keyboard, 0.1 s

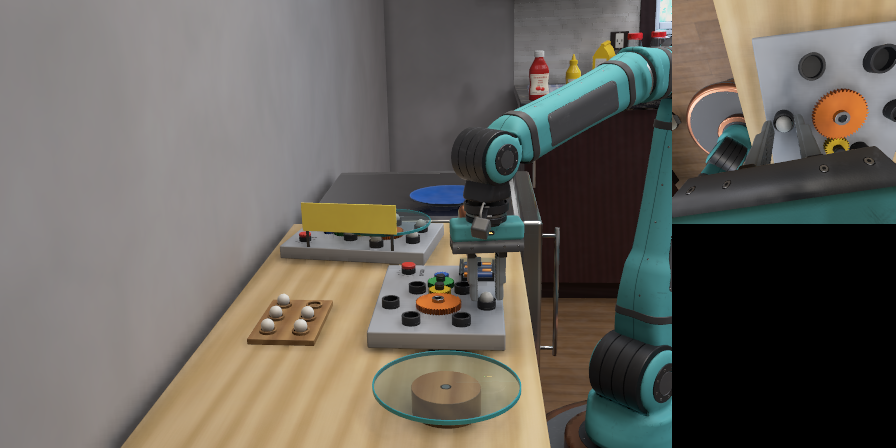R 216 476 1199, 0 100 0, -100 0 4, 28. Camera 1392, -2 28 96, 100 6 0

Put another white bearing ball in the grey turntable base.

> r4 z6
